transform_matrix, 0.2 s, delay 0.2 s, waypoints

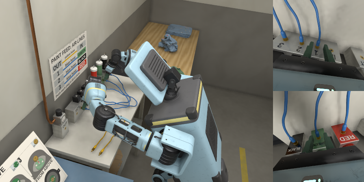R 639 -415 80, 32 5 -94, -3 100 5, 34. L 634 -60 80, 32 -3 -95, -1 100 -4, 34. Base. Camera 58 1021 1059, 19 -80 -57, -95 -29 8
right matrix: -0.946 -0.028 0.324 0.639 -0.011 0.999 0.054 -0.415 -0.325 0.047 -0.945 0.080; gripper: 0.034
left matrix: -0.948 -0.013 0.318 0.634 -0.025 0.999 -0.034 -0.060 -0.318 -0.040 -0.947 0.080; gripper: 0.034
base: 0.000 0.000 0.000

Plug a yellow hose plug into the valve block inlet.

right matrix: -0.946 -0.017 0.325 0.626 0.001 0.999 0.054 -0.389 -0.325 0.051 -0.944 0.105
left matrix: -0.948 -0.010 0.317 0.610 -0.023 0.999 -0.036 -0.042 -0.316 -0.041 -0.948 0.105
